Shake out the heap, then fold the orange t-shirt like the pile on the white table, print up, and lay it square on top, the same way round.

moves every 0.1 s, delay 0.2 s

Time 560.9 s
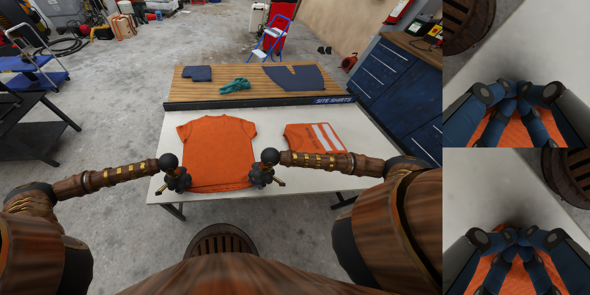C555 R552703328500600500400500492002t500490680i510502679m501512680r490502680e647606296 L444703321500600500400500492002t500510680i509500680m498488678r488496681e351617279 E495555

R502501488 L501500488
R502501488 L501500489
R501501489 L500500490
R501501489 L500500489
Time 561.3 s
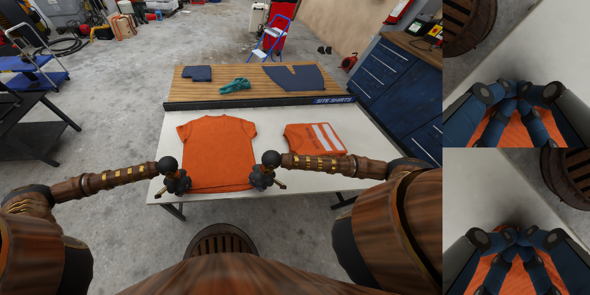C555 R552703324500600501400500492002t500490680i510502679m501512680r490502680e649607293 L445703316500600500400500492002t500510680i509500680m498488678r488496681e350617277 E495555

R502501488 L501500489
R502501488 L501501490
R502502490 L500501490
R501502493 L500500493
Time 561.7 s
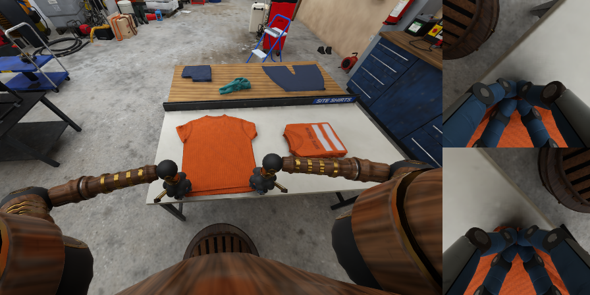C555 R553703320500600501400500492002t500490680i510502679m501512680r490502680e650607291 L445703312500600500400500492002t500510680i509500680m498489678r488496681e349618275 E495555

hold
hold
hold
hold
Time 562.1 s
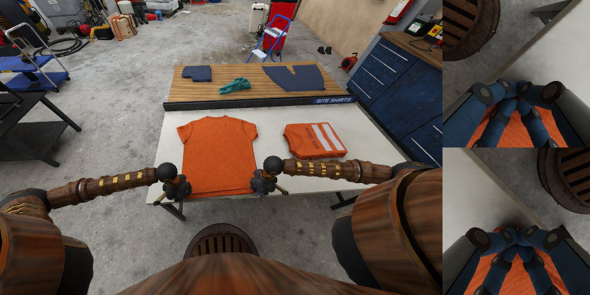C555 R553703318500600501400500492002t500490680i510502679m501512680r490502680e650607291 L445703310500600500400500492002t500510680i509500680m498488678r488496681e349618274 E495555

Rt500530478i462498468m499458466r543498464 Lt500469477i458500465m502539469r544504464
Rt500514488i479498482m499476481r525498480 Lt500485487i477500481m502522483r526504479
Rt500491498i505498496m499503495r496498494 Lt500507496i508500497m502496496r498504494
Rt500482500i519498501m499518500r481498499 Lt500517500i523499501m502482501r483503498
R500500498t500481500i520498502m499521501r479500500 Lt500519501i522498501m502479503r481503500
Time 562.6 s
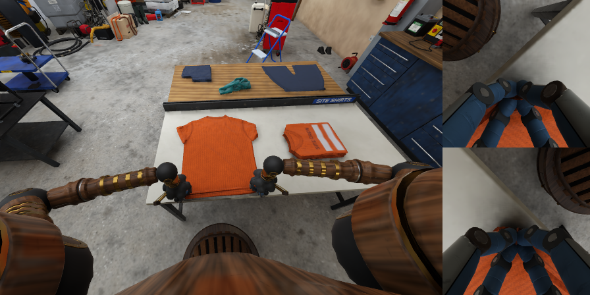C555 R553703318500600501400500492003t500489679i511502678m501512679r489502680e650607291 L445703310500600500400500492003t500511680i509501679m498489678r487497680e349618274 E495555

Rt500487501i516499503m499519503 Lt500514501m501483503
Rt500496500i506500501m500507501r494500501 Lt500504500i505500500m500494501r494500501
Rt500501501i501500501m500500501 Li500499500
Ri499500500 Li499500500m500502500
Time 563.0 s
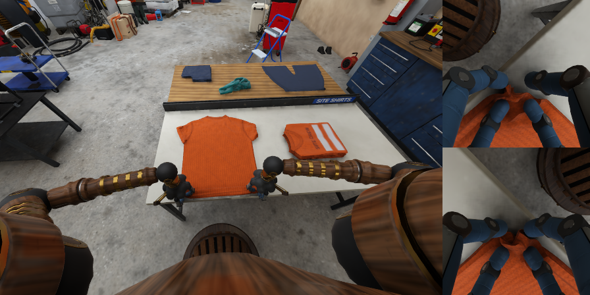C555 R553704318500600500400500492043t500469678i530500679m500531678r469500678e650607291 L445703310500600500400500492042t500531679i531500679m500469679r469500678e349618274 E495555

Rt500501500 Li499500500
R500497499 L500497499m500501500r501500501
R500491500 L500491499
R500483501 L499483500r501500500
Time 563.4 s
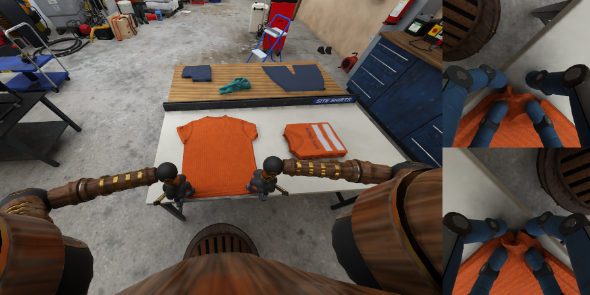C555 R553704318500600500400500492040t500470679i530500679m500530679r470500679e650607291 L445703310500600500400500492040t500530679i530500679m500470679r469500678e349618274 E495555

R500475501 L498475500
R500471501 L497471500
R500471500 L497472500
R498475500 L497475502
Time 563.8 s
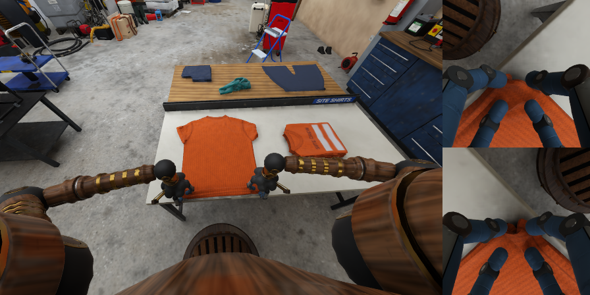C555 R553695318500600500400500492040t500470679i530500679m500530679r470500679e651602292 L444695311500600500400500491040t500530679i530500679m500470679r471500679e347614275 E495555

R494481499 L495480507
R487485497 L492485515
R478487494 L489487524
R470487493 L486487532
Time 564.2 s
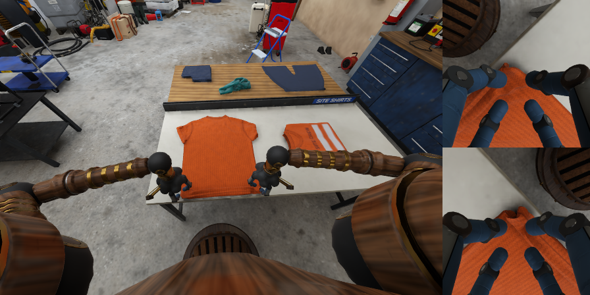C555 R551685318500600500400500492040t500470679i530500679m500530679r470500679e650599296 L443685313500600500400500492040t500530679i530500679m500470679r471500679e345609277 E495555

R464487491 L484488539
R459488490 L483489544
R455490488 L482489547
R453491487 L482490549
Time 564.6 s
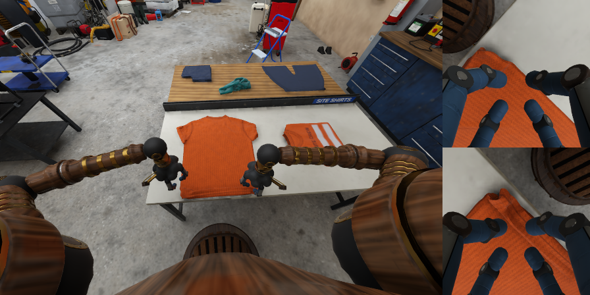C555 R537679315500600500400500492040t500470679i530500679m500530679r470500679e638606309 L437679329500600499400500492040t500530679i530500679m500470679r471500679e345603282 E495555

R452493488 L483492550
R453494488e447515533 L483494549
R456496488e448500536 L485495545
R459498489e451498530 L487497541
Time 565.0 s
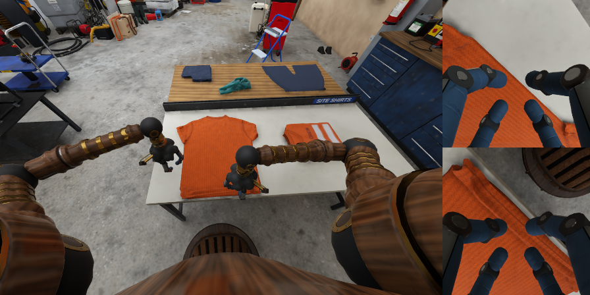C555 R517676310500600500400500492040t500470679i530500679m500530679r470500679e616615324 L429676351500600499400500492040t500530679i530500679m500470679r471500679e347598289 E495555

R462499490e455495526 L488498539
R464499490e456490525 L489499537
R465499491e458495519 L490499535
R465500490e459504510 L490500535
